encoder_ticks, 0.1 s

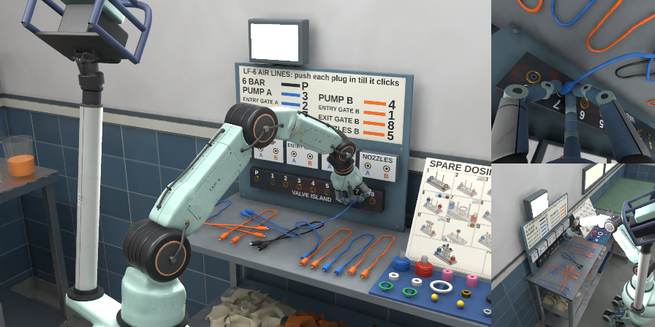R joints 5 36 72 24 34 -130, 711 -9 967, 51 17 -84, -31 95 0, 12, tips 0 -28 143, 6 4 146, -7 0 146. Torso joints 230. Base. Camera -728 -995 1677, 67 67 -32, 70 -71 -3
2106,2461,2864,2322,2437,572,12,0,-28,143,6,4,146,-7,0,146,230,0,0,2048

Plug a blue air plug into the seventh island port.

2111,2422,2899,2309,2450,609,10,0,-29,143,4,3,145,-6,-1,145,230,0,0,2048
